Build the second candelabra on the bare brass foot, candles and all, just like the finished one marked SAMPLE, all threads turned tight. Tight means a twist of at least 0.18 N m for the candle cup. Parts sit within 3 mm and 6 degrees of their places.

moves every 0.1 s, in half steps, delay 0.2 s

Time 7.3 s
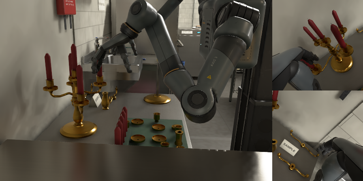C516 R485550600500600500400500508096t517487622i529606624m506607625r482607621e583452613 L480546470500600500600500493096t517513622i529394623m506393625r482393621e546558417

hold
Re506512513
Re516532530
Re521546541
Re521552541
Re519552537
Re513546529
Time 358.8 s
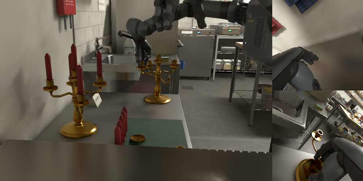C516 R508560584499600497549503587038t516519623i526574625m506574624r487540566e574488601 L525502386500600500585500552096t517513622i529394623m506393625r482393621e607518378

hold
hold
hold
Lr500505501
Lr502527499
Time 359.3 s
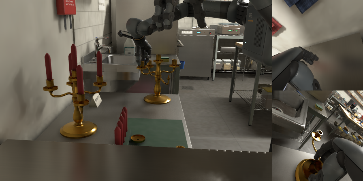C516 R508560584499600497549503587038t516519623i526574625m506574624r487540566e574488601 L525501386500600500585500552096t517513622i529394623m506393625r482393621e602521381

Lr505559478
L500500500r504558453
Lr502533450
hold
Lr500500490
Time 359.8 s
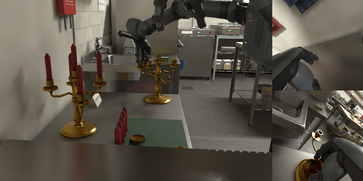C516 R508560584499600497549503587038t516519623i526574625m506574624r487540566e574488601 L525501386500600500585500552096t517513622i529394623m506393625r487458587e602521381

Lr500500497
R500496500 L501494502500498500500
R500484500e501480497 L500484504500494500500e501480493
R500472504500496500500e504468498 L495480518500488500500t500496501i500504501m500504500e505462487
R499464516500488500500e512470508 L489488543500480500500t500490502i499509501m500510500e504446485
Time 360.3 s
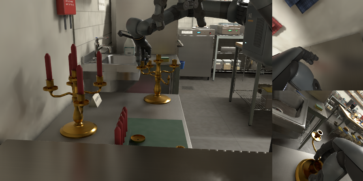C516 R508559584499600497549503587038t516519623i526574625m506574624r487540566e574487601 L525500387500600500584500554096t517513622i529394623m506393625r487460567e602519380

R496466535500476500500 L484504565498472501500t500490501i499511501m500512500e504434485
R492476559500468500500 L481526584498468501500t500488500i499512500m500512500e505418487
R490486579500464500500e539488537 L478544591501468502500t500497500i500501500m500501500r500500499e505406491
R491490590500464500500 L479554589501470502500t500492501i500503500m500503500r500500498e486422504
R493490594500462500500 L479562584503472501500t500496500i500503500m500504500r500500499e458460515
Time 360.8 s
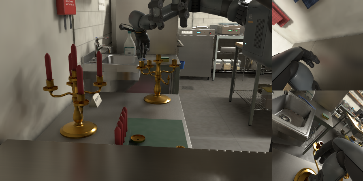C516 R506551596500600497528503596038t516519623i526574625m506574624r487540566e581481607 L520504404500600499568501573074t517499623i528408625m506407625r487460567e603499377

R496494597500462500500 L478570581503474501500t500495500i500502500m500502500e437494525
R498494596501462502500 L476570582501476502500t500493500i500502500m500503500r500500499e430502530
R504496595501464502500e530492522 L477570579501478502500t500501500i500500499m500501500r500500501e434492533
R510498594501462502500e559502532 L481574577500478500500i500501500m500502500e433486537
R515496590501462502500 L483576574500476500500e435492541
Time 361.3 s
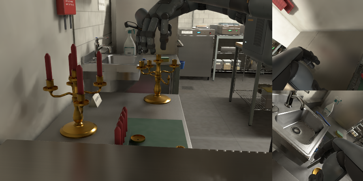C516 R505550622501600498493502600038t516519623i526574625m506574624r487540566e594478617 L514522426500600499548501588064t517492624i527411625m506410625r487460566e588494384

R520496586501462502500 L484578571501478502500e439498544
R523498579500464500500 L484584567501478502500i500501500e440514547
R531500576500464500500e533494514 L483586563502478499500e441518554
R535500572501462502500e566502518 L484588560502480499500e446508556
R541500565499462503500 L485588558500482500500e452500558
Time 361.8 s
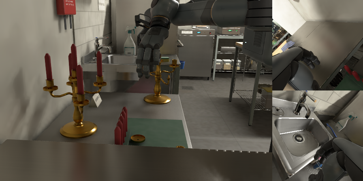C516 R510549643502600499462502592038t517519623i526574625m506574624r487540566e607478623 L510542444500600499530501596067t517495624i527411625m506411625r487460567e573494394

R549500563501464502500 L487590557501482502500e453492566
R552502555501464502500 L489592552501482502500e457504564
R557502551500462500500 L489594543501482502500e463528563
R562502544500462500500 L489598538500484500500
R568504537500464500500 L491600533500486500500
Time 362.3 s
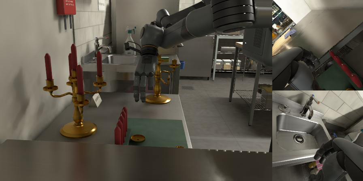C516 R524549662501600500429501570038t517519623i526574625m506574624r487540566e627476627 L505570460500600499510501599067t517495624i527411625m506411625r487460567e558497415

R570504532500464500500 L495596527501488502500
R577504528500462500500 L497588517501490502500
R583506521498462501500 L498570510501492502500e497536528
R586506515500462500500 L500552504e499524518
R588506510499462498500 L500532500503498501500e500516509
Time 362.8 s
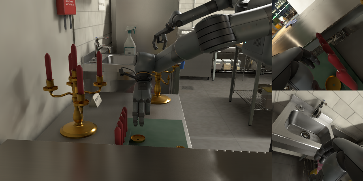C516 R541551670500600500411500545038t517519623i526574625m506574624r487540566e641475625 L504592466500600498499502600067t517495624i527411625m506411625r487460567e555510426

R593508506499462498500
R595510500499462498500 L500504500500500500500
R595510496499462498500e560522481
R598512492499462498500e560532481
R595516487497462499500
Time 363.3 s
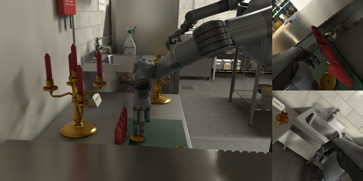C516 R566553671500600502401500511038t517519623i526574625m506574624r487540566e657476621 L504599467500600499498501600067t517495624i527411625m506411625r487460567e555514429

R592518484497460499500
R581518485499462498500e526508486
R567520487499466498500e514502491
R542520492498472496500
R524516495499480498500
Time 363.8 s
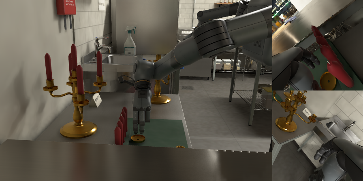C516 R590557668499600502403499477038t517519623i526574625m506574624r487540566e670482616 L504598467500600499498501600067t517495624i527411625m506411625r487460567e555514429

R510508498499490498500
hold
hold
hold
R500500500
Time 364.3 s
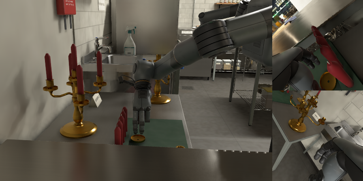C516 R595560667499600501406500465038t517519623i526574625m506574624r487540566e671483615 L504598467500600499498501600067t517495624i527411625m506411625r487460567e555514429

L500502500
L500510500
L500522500503500501500
L500534500
L500538500
L500536500
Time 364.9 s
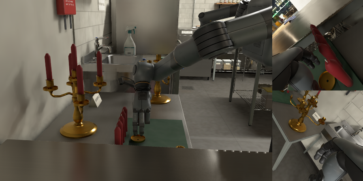C516 R595560667500600501406500465038t517519623i526574625m506574624r487540566e671483616 L504602467499600500498500600067t517495624i527411625m506411625r487460567e555516429

L502530499
L500522500t500496500i500502500m500502500r500500499
L500514500t500501500i500501500m500501500r500499500
Lt500496500i500502500m500502500r500500499
Lt499500500i500501500m500501500r500500501
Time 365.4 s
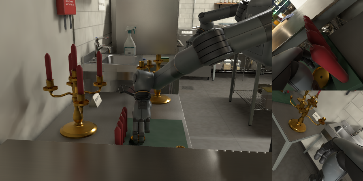C516 R595560667500600501406500465038t517519623i526574625m506574624r487540566e671483616 L504610467500600500498500600066t517495624i527412625m506412625r487460567e556520432

Li500502500m500502500
Lt500495500i499507500m500507500
Lt500490500i500505500m500511500
Li500505500m500505500
Lt500497500i500505500m500505500
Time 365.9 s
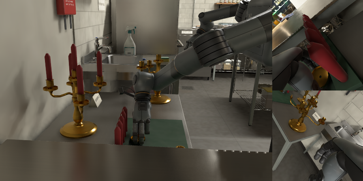C516 R595560667500600501406500465038t517519623i526574625m506574624r487540566e671483616 L504610467499600500498500600057t517491624i527417625m506416625r487460567e556520432

L499502498t500500499i500501500m500502500r500500499
Lt501496499i500502500m500504499r500500498
Lt501490499i500503500m500505499r500500497
Lr500500497
Lt500489499i500506499m500507499r500500497
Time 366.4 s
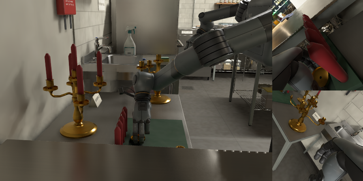C516 R595560667500600501406500465038t517519623i526574625m506574624r487540566e671483616 L504610466499600500498500600051t517488623i527420625m506421624r487460566e556520432

Lr500500497
Lr500500497
Lr500500497
L500500500
L500492500t501489499r500499497
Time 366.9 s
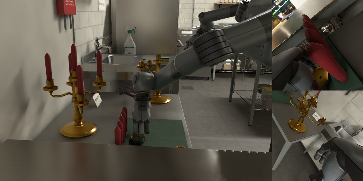C516 R595560667500600501406500465038t517519623i526574625m506574624r487540566e671483616 L504610466499600500498500600049t517487623i526421624m506421625r487460561e556520432

L500482500
L502466504500506500500
L503452507500512500500r500499499e494466483
L510440522500522500500
L517436536500530500500
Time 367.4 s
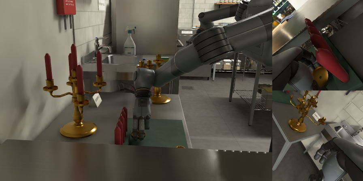C516 R595560667500600501406500465038t517519623i526574625m506574624r487540566e671483616 L504605467499600500501500600049t517488623i526421624m506421625r487459557e556519430

L522438552500536500500
L525444559498536501500
L527450564500536500500e491470513
L527452569500536500500e490468518
L530454570499536498500
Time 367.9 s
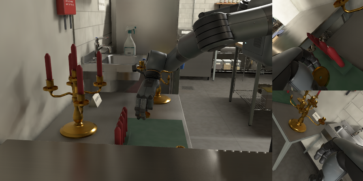C516 R595560667500600501406500465038t517519623i526574625m506574624r487540566e671483616 L510588482499600500534500594049t517488623i526421624m506421625r487458557e553507428

L530458570499536498500
L531462572500536500500
L532462573500536500500
L532464573500536500500e492478539
L530466574500536500500
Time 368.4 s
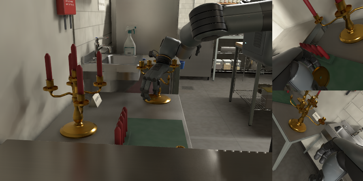C516 R595560667500600501406500465038t517519623i526574625m506574624r487540566e671483616 L518576502499600500564501577049t517488623i526421624m506421625r487458557e551502436

L531468576502536499500
L532468575502536499500
L532468573500536500500
L532470573500536500500e498478543
L532472573500536500500
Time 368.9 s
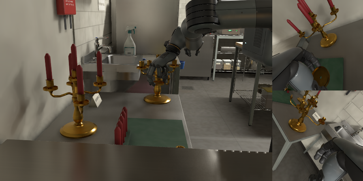C516 R595560667500600501406500465038t517519623i526574625m506574624r487540566e671483616 L527567522499600500586501551049t517488623i526421624m506421625r487458557e550497446

L530472574502536499500
L529474573502536499500
L530476570500536500500
L529478568500536500500e505482535
L527480564502536499500e506482532
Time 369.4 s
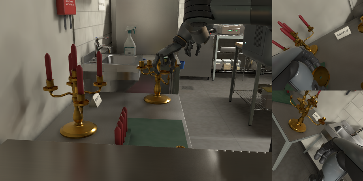C516 R595560667500600501406500465038t517519623i526574625m506574624r487540566e671483616 L535560542499600500598500518049t517488623i526421624m506421625r487458557e550493458

L526482561502536499500
L524484557501536502500
L518490544501534502500
L512494532502530499500
L507500515502518499500
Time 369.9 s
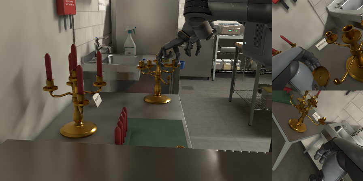C516 R595560667500600501406500465038t517519623i526574625m506574624r487540566e671483616 L542555558499600500599501485049t517488623i526421624m506421625r487458557e552490465

L502504504502508499500
hold
L499504498
hold
hold
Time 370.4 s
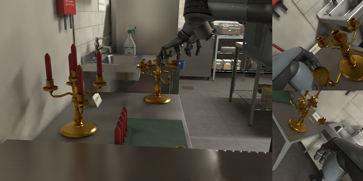C516 R595560667500600501406500465038t517519623i526574625m506574624r487540566e671483616 L542556561500600501597501476049t517488623i526421624m506421625r487458557e552491465

hold
L500510500498500501500
L497522499497500499500
L497536499497500499500e502510510
L500542500
L500536500
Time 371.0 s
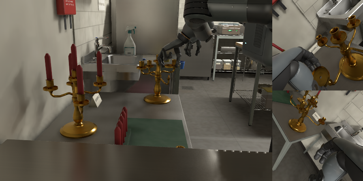C516 R595560667500600501406500465038t517519623i526574625m506574624r487540566e671483616 L542560560500600500597500476049t517488623i526421624m506421625r487458557e552492466

L500528500
L500514500
hold
hold
L500504500
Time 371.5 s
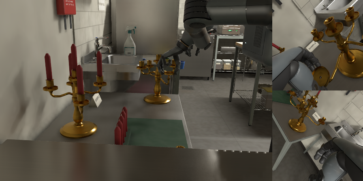C516 R595560667500600501406500465038t517519623i526574625m506574624r487540566e671483616 L542567561500600500597500476049t517488623i526421624m506421625r487458557e552495467

L499508498
L501510497
L499508498
L500506500
hold
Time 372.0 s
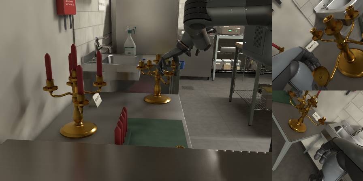C516 R595560667500600501406500465038t517519623i526574625m506574624r487540566e671483616 L542569560500600500597500476049t517488623i526421624m506421625r487458557e552496467

hold
hold
L500504500
L500510500
L501512497
L499510498t500491500i500503500m500505499
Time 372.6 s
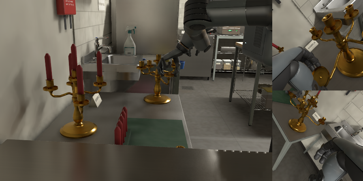C516 R595560667500600501406500465038t517519623i526574625m506574624r487540566e671483616 L542570561500600500597500476049t517488623i526421624m506421625r487458557e552497467

Lt500497500i500501500m500502500
Lt500501500i500499500m500499500
Lt500501500i500499500m500498500
Lt500502500i500498500m500498500
Lt500502500i500497500m500498500
Lt500505500i501494500m500494500r500501501
Lt500503500r500501505
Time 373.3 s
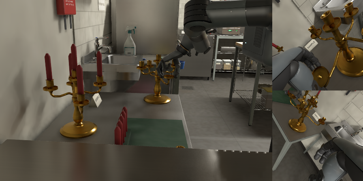C516 R595560667500600501406500465038t517519623i526574625m506574624r487540566e671483616 L542572560500600500597500476054t516490624i527419624m506419625r487458557e552498467

Lr500501505
Lr500501506
Lr500501505
hold
Lr500500502
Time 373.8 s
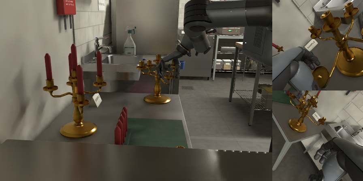C516 R595560667500600501406500465038t517519623i526574625m506574624r487540566e671483616 L542572560500600500597500476063t516493623i527414624m506414625r487460563e552498467

hold
Lr500500501
L500498500
L500488500
L498476496500496500500
Re500500500 L487466482500488500500e496478486
L473460464500482500500t500497500i500504500m500503500e492474473
